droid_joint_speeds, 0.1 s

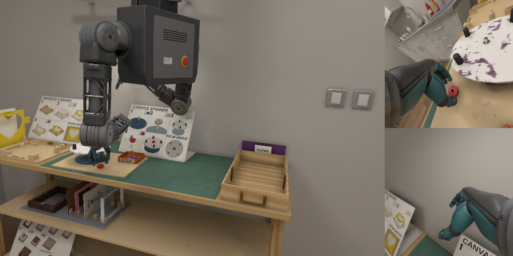R joints 13 21 -22 132 -23 -100 79, 521 -248 388, 52 6 -85, 50 -83 25, 49, tips 15 3 125, 14 90 125, 6 44 74, -10 40 66. L joints -3 9 -55 98 -32 -104 111, 304 67 42, 0 0 -100, -51 -86 0, 44, tips 15 -17 124, 24 -76 125, 6 -77 125, -10 -40 66. Torso joints 606. Base. Camera -767 862 533, 55 -81 -23, -82 -57 5

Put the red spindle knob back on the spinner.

[0.00, 0.00, 0.00, 0.00, 0.00, 0.00, 0.00, 0.49, 0.000, 0.000, 0.000, 0.000, 0.000, 0.000, 0.000, 0.000, 0.000, 0.000, 0.000, 0.000, 0.01, -0.04, 0.01, -0.19, 0.00, 0.14, 0.07, 0.54, 0.000, 0.000, 0.000, 0.000, 0.000, 0.000, 0.000, 0.000, 0.000, 0.000, 0.000, 0.000, 0.000, 0.000, 0.000, 0.00]
